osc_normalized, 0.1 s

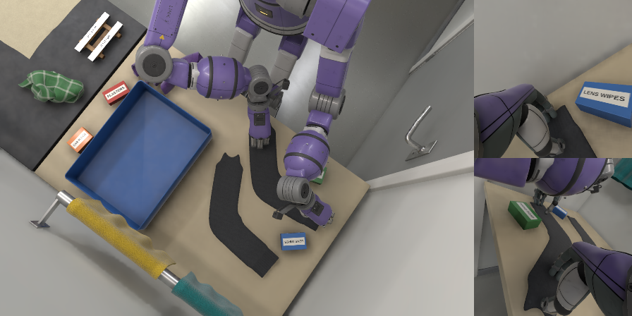R 299 141 16, 0 0 -100, 86 51 0, 40, tips 15 19 124, 21 74 125, 4 74 125, -12 75 122. L 463 401 16, 0 0 -100, -6 -100 -1, 39, tips 15 -20 124, 21 -74 125, 4 -75 126, -12 -75 122. Base. Camera 581 199 1302, -13 -7 -99, -47 88 0

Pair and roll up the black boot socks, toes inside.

[0.000, 0.000, 0.000, 0.003, -0.005, 0.001, 0.15, 0.000, 0.000, 0.000, 0.000, 0.000, 0.000, 0.000, 0.000, 0.000, 0.000, 0.000, 0.000, 0.000, 0.000, 0.000, 0.000, 0.000, 0.000, 0.16, 0.000, 0.000, 0.000, 0.000, 0.000, 0.000, 0.000, 0.000, 0.000, 0.000, 0.000, 0.000, 0.000, 0.000, 0.000]
